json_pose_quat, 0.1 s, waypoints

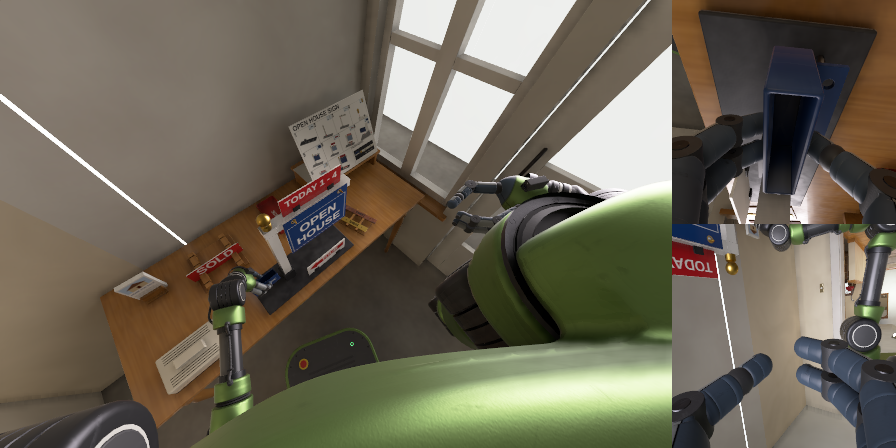R 248 -325 1275, 18 97 -16, -98 19 1, 16, tips 0 -17 145, 12 16 146, -12 16 146. L 431 142 801, 11 -36 -93, 93 38 -3, 23, tips 0 21 145, 12 -19 146, -12 -19 146. Base. Camera 96 -25 1620, 50 -18 -85, -34 -94 0
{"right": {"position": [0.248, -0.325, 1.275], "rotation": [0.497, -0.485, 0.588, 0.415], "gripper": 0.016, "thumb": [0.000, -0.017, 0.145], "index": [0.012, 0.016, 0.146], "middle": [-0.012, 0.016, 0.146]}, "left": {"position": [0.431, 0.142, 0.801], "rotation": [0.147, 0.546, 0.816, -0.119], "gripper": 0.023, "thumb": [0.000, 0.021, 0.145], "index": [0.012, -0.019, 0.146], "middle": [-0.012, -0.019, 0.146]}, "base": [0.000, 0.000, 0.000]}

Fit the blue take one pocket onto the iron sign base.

{"right": {"thumb": [0.000, -0.018, 0.145]}, "left": {"position": [0.429, 0.140, 0.789], "rotation": [0.145, 0.554, 0.811, -0.118], "gripper": 0.008, "thumb": [0.000, 0.007, 0.140], "index": [0.012, -0.006, 0.141], "middle": [-0.012, -0.006, 0.141]}}
